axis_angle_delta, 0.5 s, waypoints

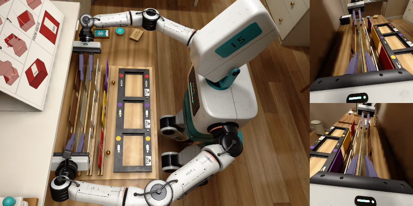R 612 -135 106, 0 85 -53, 100 0 0, 27. L 610 158 106, 1 -85 -53, -100 -1 0, 26. Base. Camera 400 493 1018, -10 -48 -87, -99 3 10

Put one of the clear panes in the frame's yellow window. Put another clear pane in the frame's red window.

right position: 0.0 0.0 0.1; gripper: 0.0
left position: 0.0 0.0 0.1; rotation: 0.65 0.75 -0.06 0.4; gripper: 0.0
base: 0.0 0.0 0.0
